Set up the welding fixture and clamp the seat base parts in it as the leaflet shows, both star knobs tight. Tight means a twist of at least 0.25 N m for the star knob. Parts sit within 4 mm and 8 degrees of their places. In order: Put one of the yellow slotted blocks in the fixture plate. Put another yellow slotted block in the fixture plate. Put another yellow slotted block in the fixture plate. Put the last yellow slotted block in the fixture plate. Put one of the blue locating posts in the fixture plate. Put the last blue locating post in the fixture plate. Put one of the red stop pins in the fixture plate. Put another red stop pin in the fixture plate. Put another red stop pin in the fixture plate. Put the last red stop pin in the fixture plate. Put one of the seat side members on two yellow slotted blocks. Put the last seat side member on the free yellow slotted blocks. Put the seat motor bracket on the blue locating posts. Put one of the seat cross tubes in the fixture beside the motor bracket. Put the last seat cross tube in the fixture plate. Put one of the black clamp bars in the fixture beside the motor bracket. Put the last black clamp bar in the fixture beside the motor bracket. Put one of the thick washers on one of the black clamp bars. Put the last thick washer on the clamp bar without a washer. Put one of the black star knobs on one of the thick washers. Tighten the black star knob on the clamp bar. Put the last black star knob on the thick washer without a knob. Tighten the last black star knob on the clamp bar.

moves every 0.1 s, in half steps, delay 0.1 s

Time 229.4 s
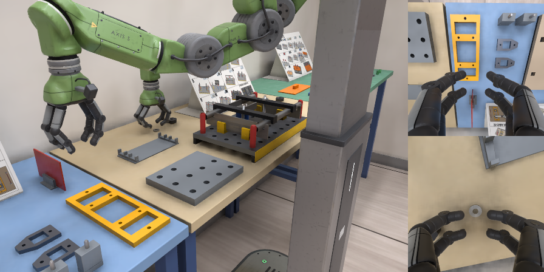C522 R446612547500600500419500442036t518474631i518526630m482525631r482475631e521530540 L426569410500600500435500424036t518526646i518474646m482474646r482526646e492529443

R501520507
R501520503
R502512501
hold
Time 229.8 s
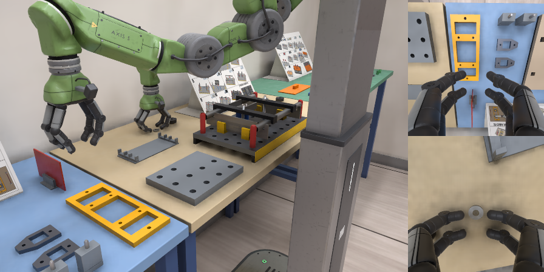C522 R445617549500600500419500442035t518474631i518526630m482525630r482475631e518527541 L426569410500600500435500424036t518526646i518474646m482474646r482526646e492529443

hold
hold
Rt500506500i500495500m500495500r500505500
Ri500489500m500490500r500510500
Rm500495500r500505500
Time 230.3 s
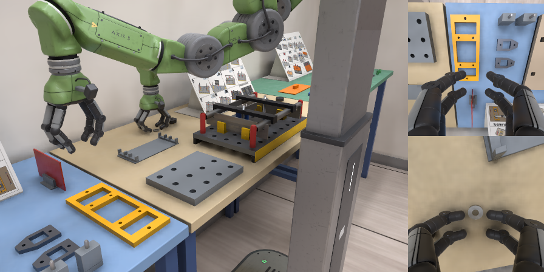C522 R445617549500600500419500442031t518477630i518523630m482523630r482477630e518527541 L426569410500600500435500424036t518526646i518474646m482474646r482526646e492529443

Rt500503500i500495500m500495500r500505500
Ri500500501m500497500r500503500
Rt500498499i500498499m500497499r500503499
Rt500499499i500496498m500497498r500503498
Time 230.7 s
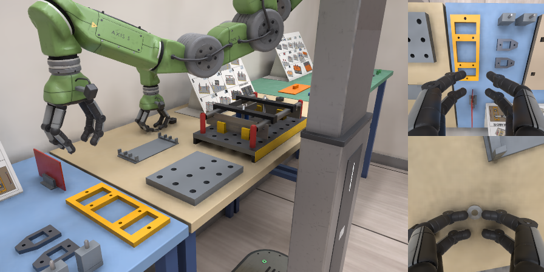C522 R445617549500600500419500442021t518481630i518517630m482517630r482483630e518527541 L426569410500600500435500424036t518526646i518474646m482474646r482526646e492529443

hold
Rt500503500i500495499m500496499r500504499
hold
hold
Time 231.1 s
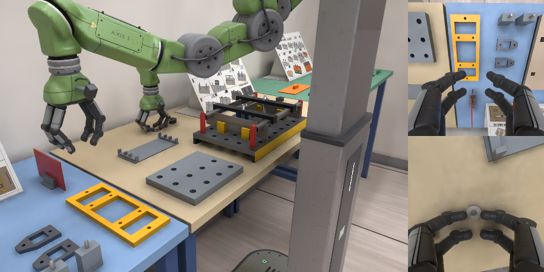C522 R445617549500600500419500442020t518479630i518515630m482513629r482487629e518527541 L426569410500600500435500424036t518526646i518474646m482474646r482526646e492529443

R504492500
R504482500t500503499
R505464498t500504499i500494499m500498500r500502500
R511450494
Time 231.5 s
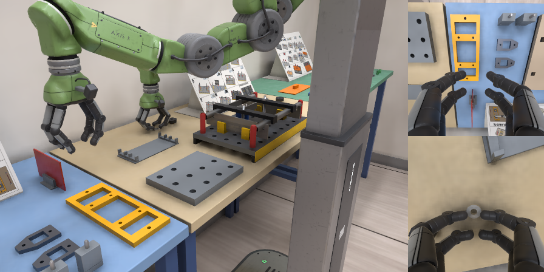C522 R446614548500600500419500442019t518480631i518515630m482512628r482488628e519528541 L426569410500600500435500424036t518526646i518474646m482474646r482526646e492529443

R530436483
R551428470
R572440458i500495498m500501501r500499501
R586456449t500503499i500496498
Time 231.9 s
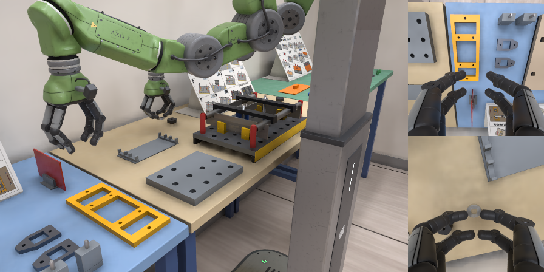C522 R453600544498600500419499442019t518480631i518515632m482510628r482490628e529535538 L426569410500600500435500424036t518526646i518474646m482474646r482526646e492529443

R594466448t500502499m500502501r500498501
R595470450i500497498r500498501
R595470455m500502501
R598470458
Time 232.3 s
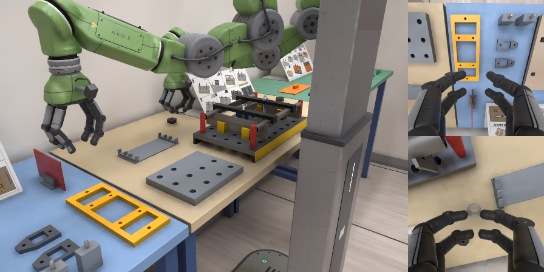C522 R473593533498600500419499442019t518480631i518514632m482512629r482488630e548543534 L426569410500600500435500424036t518526646i518474646m482474646r482526646e492529443

R600470462
R601468466t500501499r500499500
R603468471
R604470474
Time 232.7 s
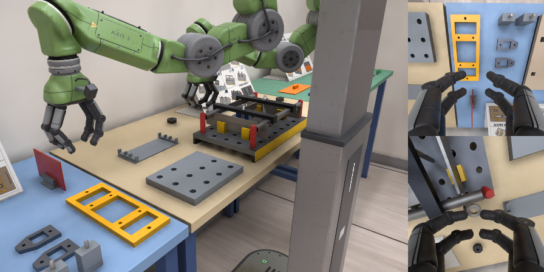C522 R495586525498600500419499442019t518480631i518514631m482513630r482487630e567545532 L426569410500600500435500424036t518526646i518474646m482474646r482526646e492529443

R605470477t500502500
R603472480t500503499i500496498m500499499r500501499
R593476487r500502499
R581482490
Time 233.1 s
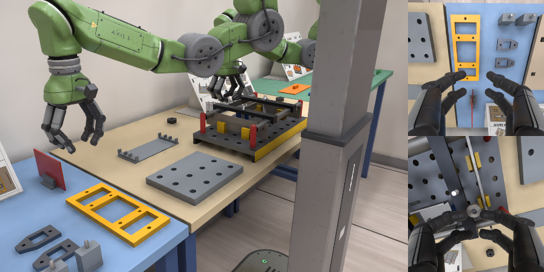C522 R517579521498600500419499442019t518480631i518514631m482512630r482487630e587543534 L426569410500600500435500424036t518526646i518474646m482474646r482526646e492529443

R556500492m500499500r500501500e549478513 Le500502500
R532518497
R513520499
R504512500
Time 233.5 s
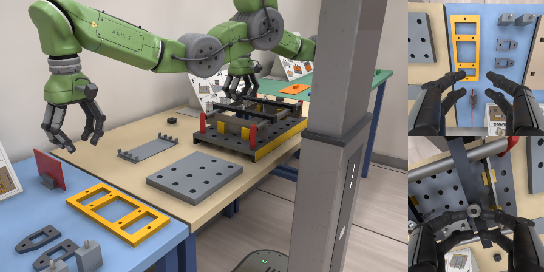C522 R527580520499600500419499442019t518480631i518514631m482511629r482489629e598540537 L426569410500600500435500424036t518526646i518474646m482474646r482526646e492529443

Ri500497499m500501501r500499501
R502502501t500502499
hold
Rm500501500
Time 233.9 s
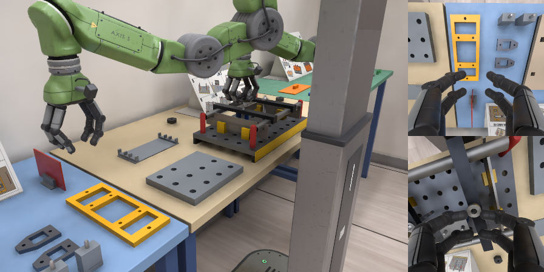C522 R527581519500600500419500442019t518480631i518514631m482512630r482488630e599541537 L426569410500600500435500424036t518526646i518474646m482474646r482526646e492529443

Rr500499500
R498502504
R493506506
R496512505
R499518502
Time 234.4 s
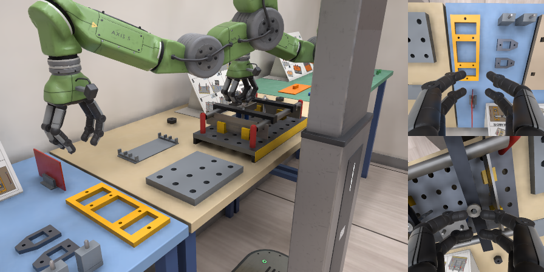C522 R526582520500600500419500442019t518480631i518514631m482513630r482487630e598541537 L426569410500600500435500424036t518526646i518474646m482474646r482526646e492529443

R501520503
R502518501i500497498
R502510501r500501500
R504504502
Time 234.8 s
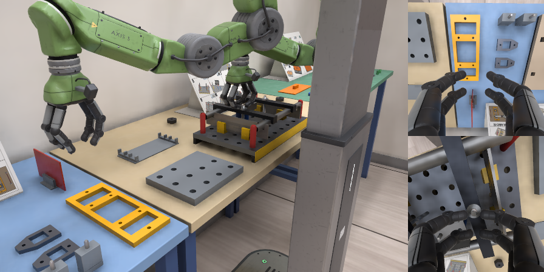C522 R525586520500600500419500442019t518480631i518515631m482513630r482487630e598543537 L426569410500600500435500424036t518526646i518474646m482474646r482526646e492529443

Ri500496498m500499499
Rt500503499r500501499
Rt500502499i500497498
Rt500501500i500499500m500500501r500501500
Rt500499500i500501500m500501501r500499501
R502498501t500498500i500501500m500502501r500498501
Rt500497500i500502500m500503500r500497500
Rt500496500i500505500m500507500r500493500
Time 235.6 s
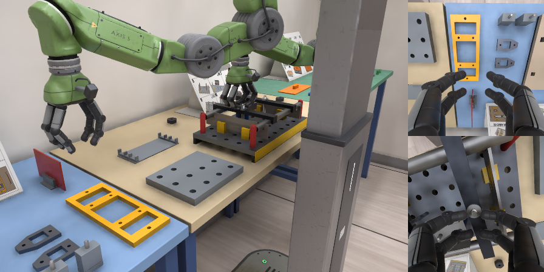C522 R525586520500600500419500442021t518479631i518516631m482513630r482487630e598543537 L426569410500600500435500424036t518526646i518474646m482474646r482526646e492529443

Rt500493500i500510500m500512500r500488500
Rt500496500
Rt500499500
hold
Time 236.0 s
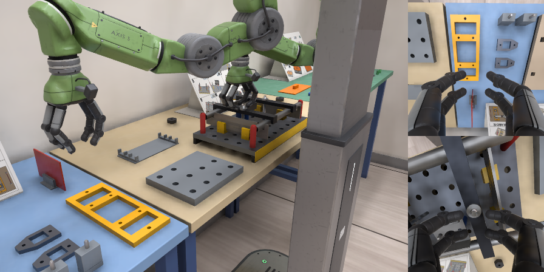C522 R525586520500600500419500442036t518473631i518524631m482524630r482477630e598543537 L426569410500600500435500424036t518526646i518474646m482474646r482526646e492529443

hold
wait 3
R504496502
R504484502
R502470501
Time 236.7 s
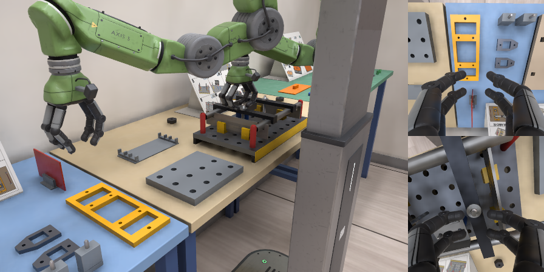C522 R525586520500600500419500442036t518474631i518526631m482525630r482475630e598543537 L426569410500600500435500424036t518526646i518474646m482474646r482526646e492529443

R502458501
R503454499
R502462501
R502474501
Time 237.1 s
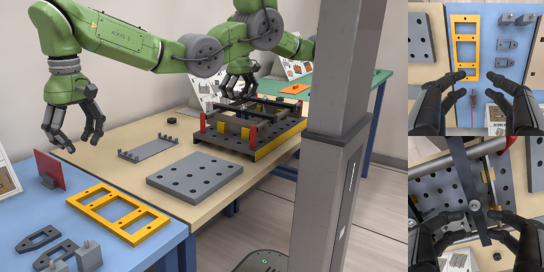C522 R525578520499600500419500442036t518474631i518526631m482525630r482475630e597539537 L426569410500600500435500424036t518526646i518474646m482474646r482526646e492529443

R502486501
hold
hold
hold
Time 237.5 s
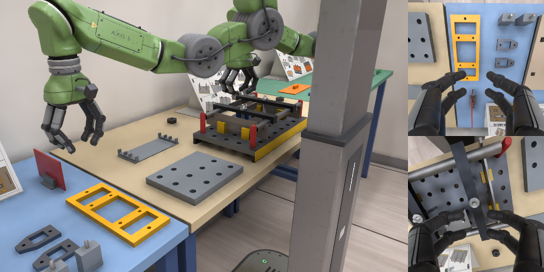C522 R525574520500600500419500442036t518474631i518526631m482525630r482475630e597537537 L426569410500600500435500424036t518526646i518474646m482474646r482526646e492529443

hold
Rt500499502i500502502m500502503r500498503
Rt500489510i500512510m500512511r500488511
Rt500472516i500529516m500529516r500470516
Rt500463514i500536514m500537514r500463514
Rt500468506i500531506m500532506r500468506
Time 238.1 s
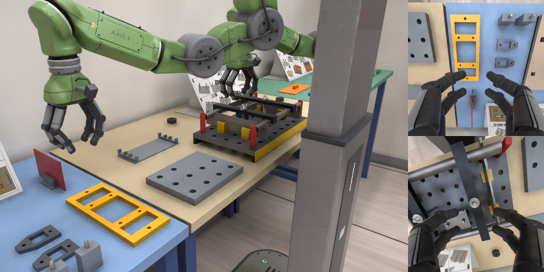C522 R525574520500600500419500442074t518455645i518545645m482545645r482455644e597537537 L426569410500600500435500424036t518526646i518474646m482474646r482526646e492529443

Rt500479500i500520500m500520500r500480500
Rt500489498i500511498m500511498r500489498
Ri500506499r500494499
hold
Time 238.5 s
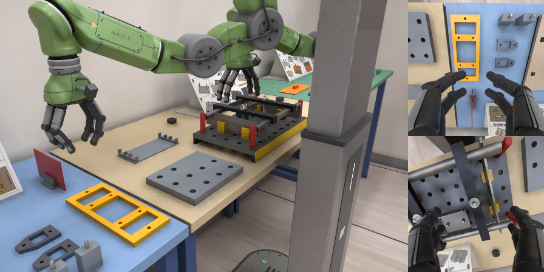C522 R525574520500600500419500442126t518427647i518572647m482572647r482428647e597537537 L426569410500600500435500424036t518526646i518474646m482474646r482526646e492529443

Rm500501500
R493502506500492500500t500510500i500493500m500494500r500507500
R475504513500478500500t500514500i500488500m500488500r500513500
R453506521500462500500t500512500i500488500m500488500r500512500
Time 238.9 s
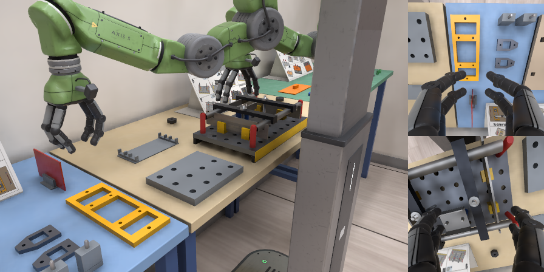C522 R524575521500600500422500438122t518432647i518570647m482570647r482430647e596537536 L426569410500600500435500424036t518526646i518474646m482474646r482526646e492529443

R435510528500450500500t500508500i500489500m500489500r500511500
R425512535500442500500t500505500i500489500m500488500r500512500
R424512538499440502500t500504500i500489500m500488500r500512500
R427510540501438503500t500505500i500489500m500488500r500511500
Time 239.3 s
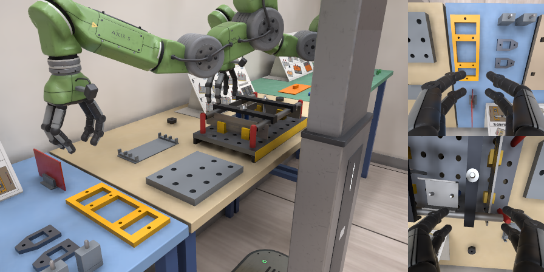C522 R509577527501600500451500413096t518443647i518555647m482555647r482445647e584536534 L426569410500600500435500424036t518526646i518474646m482474646r482526646e492529443

R431510541501438503500t500506500i500489500m500488500r500512500
R430510543501440503500t500508500i500489500m500488500r500512500
R431512546501440503500t500508500i500488500m500488500r500512500
R435512548499438502500t500509500i500488500m500488500r500512500
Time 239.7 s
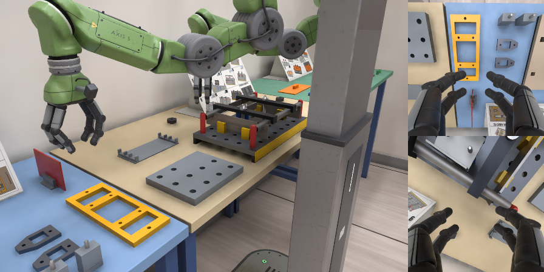C522 R493580536501600500496500400075t518451647i518542647m482541647r482459647e569534534 L426569410500600500435500424036t518526646i518474646m482474646r482526646e492529443

R436510550499440502500t500509500i500488500m500488500r500512500
R439510554500440504500t500509500i500489500m500494500r500506500
R442510557500438504500t500511500i500495500m500495500r500505500
R444512561501440503500t500512500i500496500m500496500r500504500
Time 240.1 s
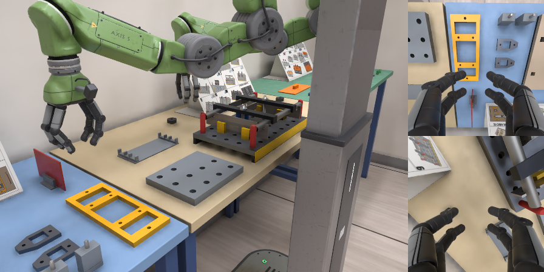C522 R478583547501600499541499409051t518462647i518529647m482530647r482470647e555531537 L426569410500600500435500424036t518526646i518474646m482474646r482526646e492529443

R445514563501440503500t500501499i500497499m500497499r500503499
R449528560501442503500t500503499i500491498m500491498r500509498e448480527 Le498502499
R456552555501448503500t500504500i500499500m500499500r500501500
R468566543501462503500t500505500i500497500m500497500r500503500
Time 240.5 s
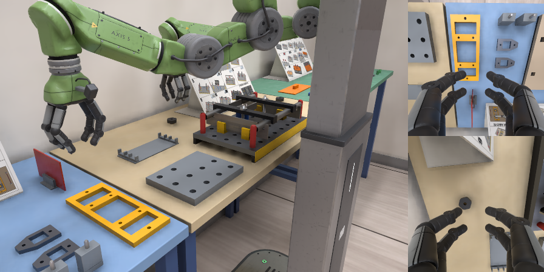C522 R466589561502600500577498436038t518469646i518523646m482524646r482476646e542526543 L426569410500600500435500424036t518526646i518474646m482474646r482526646e492529443

R482570525500476504500t500500501i500504501m500503501r500497501
R492560512502488505500t500500501i500502500m500501500r500499500
R500546504t500502500i500503500m500502500r500498500
R503530499
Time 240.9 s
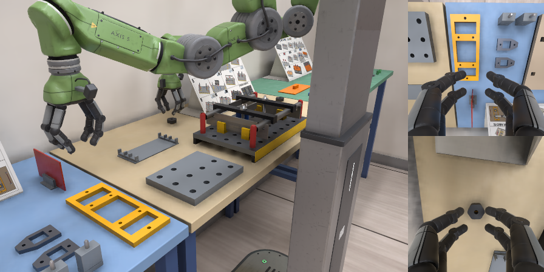C522 R462603566501600500586499449038t518472647i518525646m482525646r482475646e536528546 L426569410500600500435500424036t518526646i518474646m482474646r482526646e492529443

R505518498
R503508499
R502502501
hold
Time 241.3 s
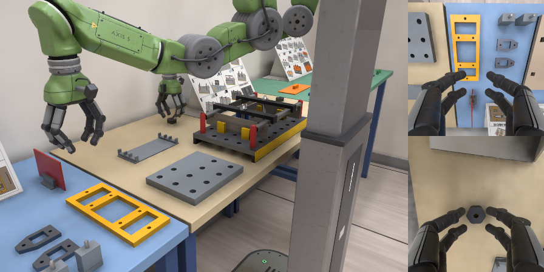C522 R462606565500600500586500449036t518474646i518526646m482526646r482474646e536530546 L426569410500600500435500424036t518526646i518474646m482474646r482526646e492529443

hold
hold
R503510499
R503522499
R503526499
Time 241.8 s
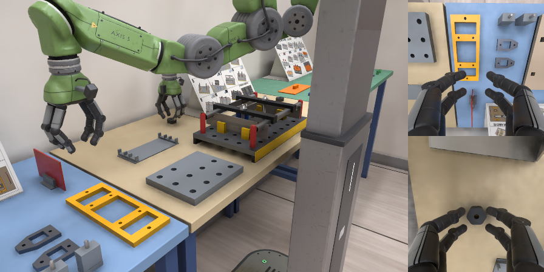C522 R462607566500600500586500449036t518474646i518526646m482526646r482474646e536530546 L426569410500600500435500424036t518526646i518474646m482474646r482526646e492529443

R502522501
R504514500
hold
hold
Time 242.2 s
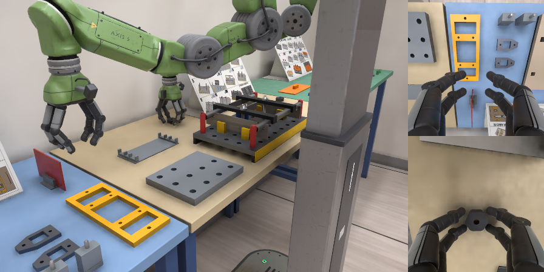C522 R462612565500600500586500448036t518474646i518526646m482526646r482474646e535532546 L426569410500600500435500424036t518526646i518474646m482474646r482526646e492529443

hold
Rt500502500i500498500m500498500r500502500
Rt500508500i500492500m500492500r500508500
Rt500512500i500489500m500489500r500511500
Rt500510500i500489500m500490500r500510500
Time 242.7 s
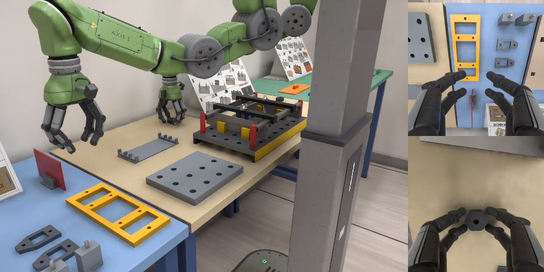C522 R462612565500600500586500449032t518477646i518524646m482524646r482476646e535532546 L426569410500600500435500424036t518526646i518474646m482474646r482526646e492529443

Rt500503498i500494498m500495498r500505498
Rt500508495i500485493m500487494r500512494
Rt500514493i500477489m500479490r500519491
Rt500512495i500483493m500485494r500515494
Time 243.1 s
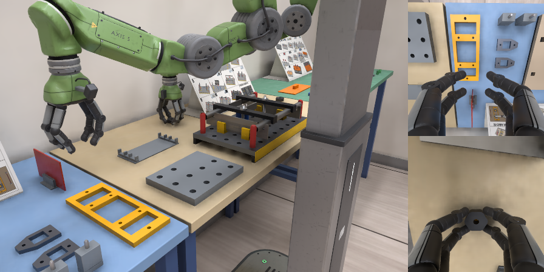C522 R462612565500600500586500449023t519481646i518520646m482518646r482482646e535532546 L426569410500600500435500424036t518526646i518474646m482474646r482526646e492529443

Ri500485494m500489496r500512496
Rr500511496
hold
hold
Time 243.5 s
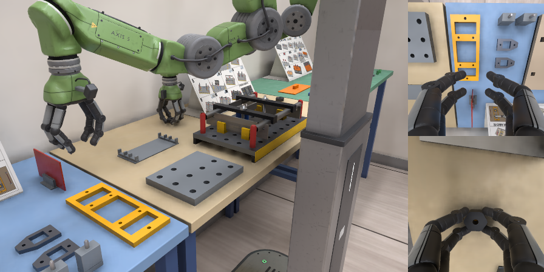C522 R462612565500600500586500449022t519481646i518519646m482516645r482484645e535532546 L426569410500600500435500424036t518526646i518474646m482474646r482526646e492529443

R502480501
R503458499
R506434496
R509416491t499514495i500482493m500487495r500514495
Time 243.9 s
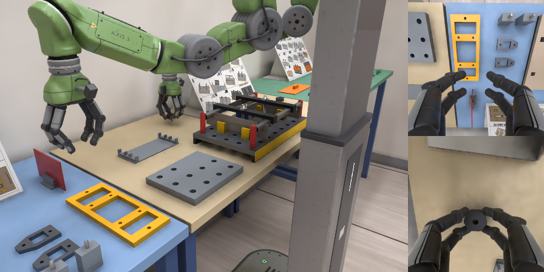C522 R462606565500600500586500448022t519481646i518519646m482516645r482484645e536531546 L426569410500600500435500424036t518526646i518474646m482474646r482526646e492529443

R518410475t499516493i500479491m500484493r500517493
R527412459t499517493i500477490m500482492r500519492
R529426441
R523436425r500517492
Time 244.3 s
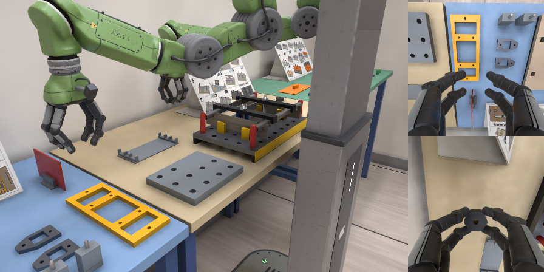C522 R466587559499600501586501448021t519481646i518519646m482515645r482485645e542527543 L426569410500600500435500424036t518526646i518474646m482474646r482526646e492529443

R506440417
R490444419
R479450429
R473460442t499514495i501480492m501486495r501512496
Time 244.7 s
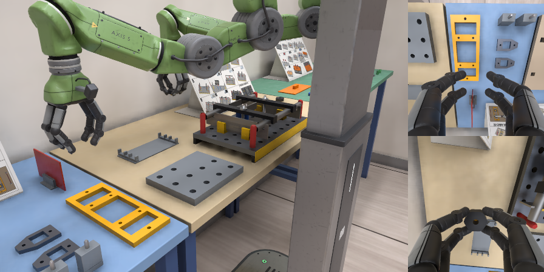C522 R466575541499600501586501448021t519481646i518519646m482515644r482486644e544524537 L426569410500600500435500424036t518526646i518474646m482474646r482526646e492529443

R481488463t499512495i501482493m501489496r501510496
R493510482t499512496i501484494m501490497r501508497
R501512494i501484494r501509497
Rm501490496
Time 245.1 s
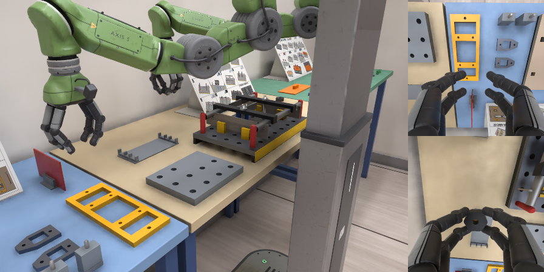C522 R462573534500600501586500448022t519481646i518519646m482516645r482485645e539521534 L426569410500600500435500424036t518526646i518474646m482474646r482526646e492529443

Rt499512495m501490496r501510496
Ri501484494m501490496r501510496
hold
B495496500
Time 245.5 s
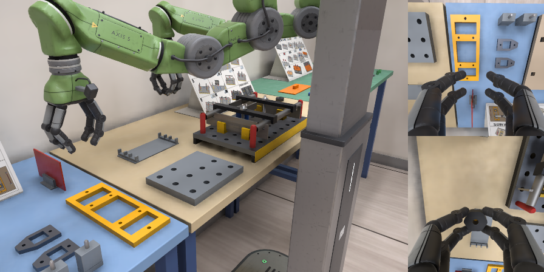C522 R462574534500600500586500448022t519481646i518519646m482516645r482485645e539522534 L426569410500600500435500424036t518526646i518474646m482474646r482526646e492529443

B487488500
B478479500
R517494501 B470472500
B463465500
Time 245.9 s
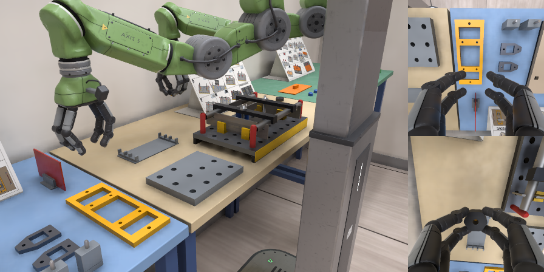C522 R470574534501600500586500449022t519481646i518519646m482516645r482485645e547522534 L434570410501600500435501424036t518526646i518474646m482474646r482526646e499529443

B458460500
B455458500
B453458500
B454458500
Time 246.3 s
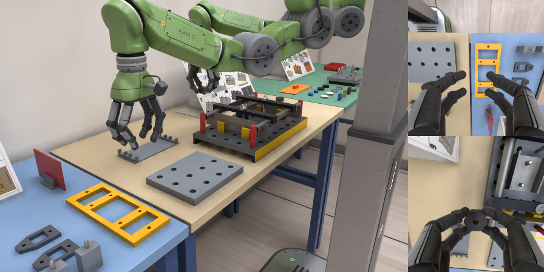C522 R498573536500600500586500448022t519481646i518519646m482516645r482485645e571522536 L462569412500600500435500424036t518526646i518474646m482474646r482526646e524529445

B457460500
B462464500
B468470500
Ri501483493m501490496r501509496 B476478500
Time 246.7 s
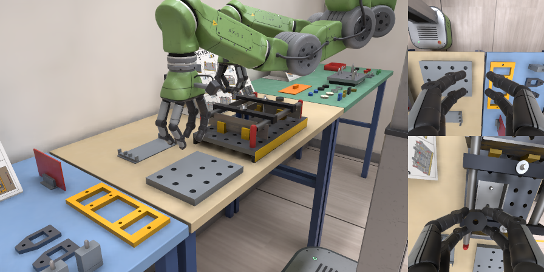C522 R523573537500600500586500448022t519481646i518519646m482516645r482485645e596522537 L486569413500600500435500424036t518526646i518474646m482474646r482526646e549529446

Ri501483493m501490496r501509496 B484486500
Ri501483494m501490497r501509497 B493493500
Ri501484494m501490497r501509497
Ri501483494m501490497r501509497
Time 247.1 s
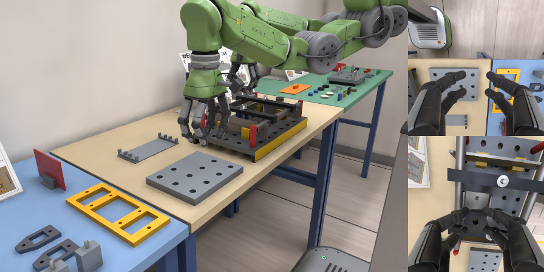C522 R531573538499600500586501448022t519481646i518519646m482516645r482485645e607522538 L495569414500600500435500424036t518526646i518474646m482474646r482526646e560529447

Ri501483493m501490496r501509497
hold
hold
Rt499513495i501484494m501490497r501510497
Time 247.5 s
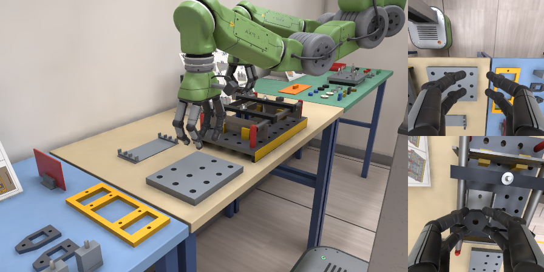C522 R529574538500600500586500449022t519481646i518519646m482515645r482484645e606522538 L493570414500600500435500424036t518526646i518474646m482474646r482526646e559529447

Ri501484494m501491497r501510497
Ri501484494m501491497r501510497
Ri501483493m501490496r501509496
R500500500500498500500i501483493m501490496r501509496
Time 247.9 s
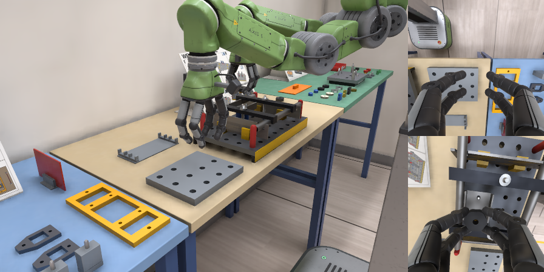C522 R530573538500600500586500448022t519481646i518519646m482516645r482485645e607522538 L494569414500600500435500424036t518526646i518474646m482474646r482526646e559529447

R498498495500480500500i501483493m501490496r501509496
R495496487500458500500i501483493m501490496r501509497
R492496483500444500500i501482493m501489496r501510497
R488498482500438500500t499516493i501480491m501487494r501513495
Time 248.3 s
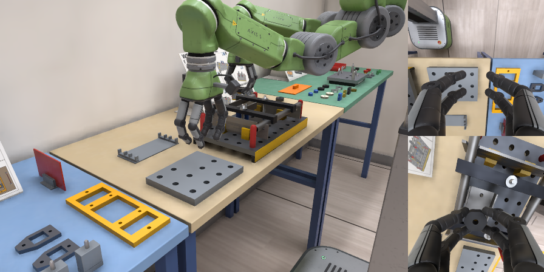C522 R528574536500600500595500468022t519481646i518519646m482515645r482485645e605521537 L493569414500600500435500424036t518526646i518474646m482474646r482526646e560529447

R488498482499436502500t499517493i501477490m501484494r501516494
R490498483499436502500t499518492i501476489m501483493r501517493
R493498482500438500500i501476489m501483493r501516493
R496496480500438500500i501476489m501484493r501516493
